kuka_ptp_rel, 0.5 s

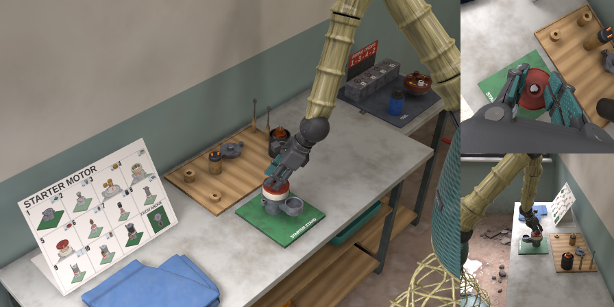R joints 144 23 11 135 48 29 121, 631 -232 145, 48 -2 -88, -2 -100 1, 40. Torso joints 612. Camera 689 1177 1358, 4 -78 -62, -100 -5 0

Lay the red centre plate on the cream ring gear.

PTP_REL {A1 3.64, A2 -1.28, A3 -1.80, A4 0.36, A5 3.01, A6 -2.94, A7 -2.00}
